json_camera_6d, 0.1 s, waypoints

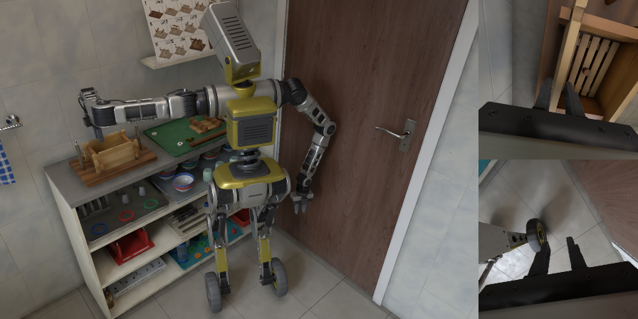R 324 272 1913, 0 84 55, 96 -15 22, 30. L -630 -95 1619, 0 83 55, 65 42 -64, 22. Base. Camera 1743, 0 -84 -55
{"right": {"position": [0.324, 0.272, 1.913], "rotation": [-0.270, -0.529, 0.804, 0.963, -0.150, 0.224], "gripper": 0.030}, "left": {"position": [-0.630, -0.095, 1.619], "rotation": [0.761, -0.359, 0.540, 0.649, 0.417, -0.636], "gripper": 0.022}, "base": [0.000, 0.000, 0.000]}

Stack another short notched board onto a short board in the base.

{"right": {"position": [0.324, 0.272, 1.913], "rotation": [-0.270, -0.527, 0.806, 0.963, -0.150, 0.225], "gripper": 0.030}, "left": {"position": [-0.629, -0.112, 1.609], "rotation": [0.759, -0.361, 0.542, 0.651, 0.411, -0.638], "gripper": 0.022}, "base": [0.000, 0.000, 0.000]}
